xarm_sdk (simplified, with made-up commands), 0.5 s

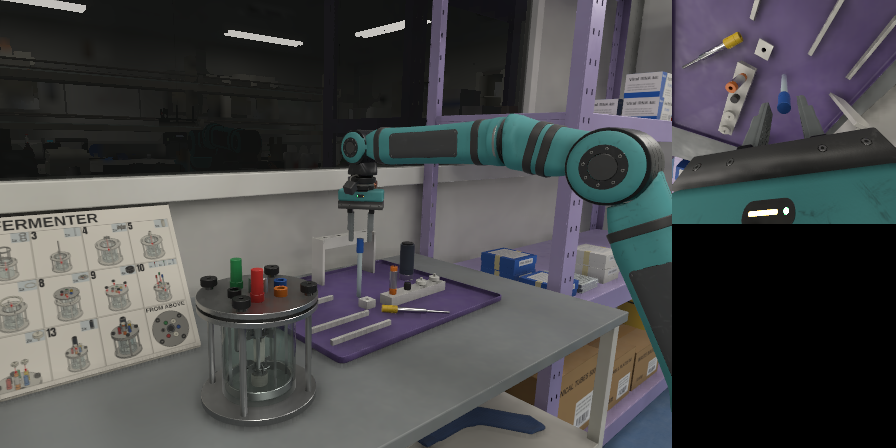R 867 84 965, 0 0 -100, 74 68 0, 35. Base. Camera 18 842 1212, 77 -61 -19, -62 -78 2
arm.set_servo_cartesian([867.1, 84.5, 965.1, -179.9, -0.2, 132.5])
arm.set_gripper_position(271)
base.move(0.0, 0.0, 0.0)

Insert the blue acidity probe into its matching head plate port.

arm.set_servo_cartesian([866.8, 84.8, 945.8, -180.0, -0.2, 132.5])
